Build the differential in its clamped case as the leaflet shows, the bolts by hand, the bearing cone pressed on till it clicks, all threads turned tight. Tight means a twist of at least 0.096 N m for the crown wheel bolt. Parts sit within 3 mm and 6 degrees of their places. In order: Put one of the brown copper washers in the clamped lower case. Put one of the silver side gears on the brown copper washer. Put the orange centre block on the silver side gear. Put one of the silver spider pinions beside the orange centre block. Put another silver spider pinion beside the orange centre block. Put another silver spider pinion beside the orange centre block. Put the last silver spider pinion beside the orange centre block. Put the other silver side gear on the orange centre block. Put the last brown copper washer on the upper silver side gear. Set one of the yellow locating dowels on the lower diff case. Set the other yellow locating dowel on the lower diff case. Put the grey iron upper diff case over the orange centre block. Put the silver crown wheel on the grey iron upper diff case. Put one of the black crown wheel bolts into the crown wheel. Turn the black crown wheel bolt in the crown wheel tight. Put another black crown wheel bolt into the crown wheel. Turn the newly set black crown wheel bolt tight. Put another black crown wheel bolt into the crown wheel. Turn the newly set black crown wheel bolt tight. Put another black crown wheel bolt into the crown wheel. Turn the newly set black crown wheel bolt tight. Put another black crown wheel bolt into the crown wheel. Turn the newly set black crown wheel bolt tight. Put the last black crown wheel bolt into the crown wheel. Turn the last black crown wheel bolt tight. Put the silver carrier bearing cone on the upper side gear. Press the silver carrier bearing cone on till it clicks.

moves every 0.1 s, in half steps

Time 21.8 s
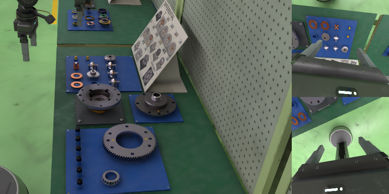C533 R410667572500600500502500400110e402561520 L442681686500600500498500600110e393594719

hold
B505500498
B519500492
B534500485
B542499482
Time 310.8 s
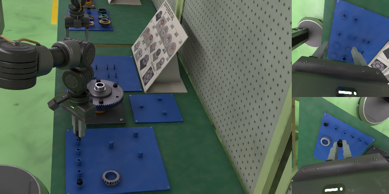C533 R463701506501600500422501562016e435613457 L438705678500600500598500520075e410615727

R489500628500424503500
R489502631501422501500e578482602
R486500631503422500500e572484613
R486500631501422499500e566486618
R486500631500422500500e558492625
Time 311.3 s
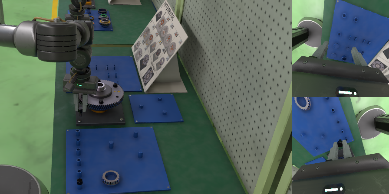C533 R460701539500600499400500499016e454608484 L438705678500600500598500520075e410615727

R487500632501422501500e548492629
R487500630501422501500
R487498630500422500500
R486498628500422500500
R486500628503422500500
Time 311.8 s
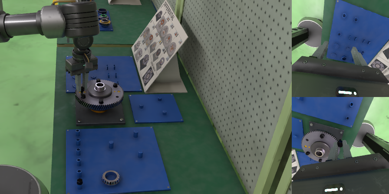C533 R457701573500600499425499434016e463607519 L438705678500600500598500520075e410615727

R488500621503428500500
R490500611500432500500
R491500594500444500500e488492594
R493502576501454499500e484492578
R496512555501466499500
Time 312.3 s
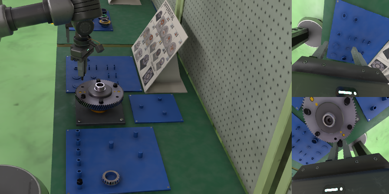C533 R454702600500600499471499404016e461606545 L438705679500600500598500520075e410615727

R495526537500476500500
R498542518
R500548506501496499500
R500542500
R500526500
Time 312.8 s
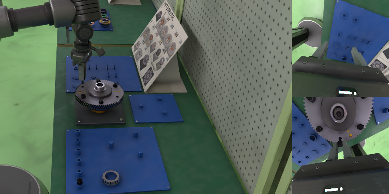C533 R453711605500600500481500402016e461613552 L438705679500600500598500520075e410615727

R499512499
R499504499
hold
hold
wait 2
R500502500
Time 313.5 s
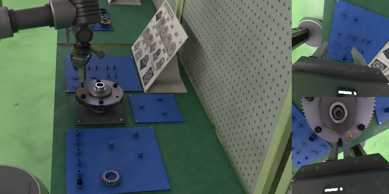C533 R453713605500600500481500402016e461614552 L438705679500600500598500520075e410615727

R500510500
R500522500
R501528499
R501526499
R500516500
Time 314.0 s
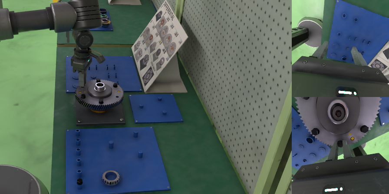C533 R453718605500600500481500402016e462618553 L438705679500600500598500520075e410615727

hold
hold
R500502500500550500504
R500502500500600500500
R500502500500626500500
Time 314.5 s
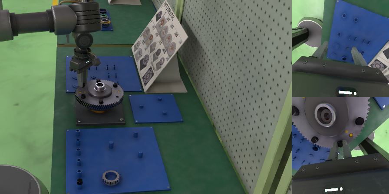C533 R453718605500600499441500419016e462621552 L438705679500600500598500520075e410615727

R500502500500628500500e506520489
R500502500501628499500e502506496
R500502500500628500500
R500502500500628500500e500502500
R500502500500630500500e500502500
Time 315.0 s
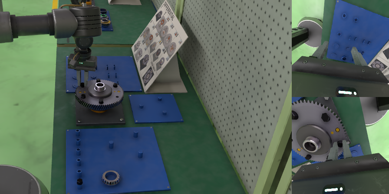C533 R453718605500600500402500519016e463624551 L438705678500600500598500520075e410615727

R500502500500626500500e500496500
R501502499500626500500e502500496
R501502499500626500500e499498501
R501502499500628500500e500498500
R501502499500628500500
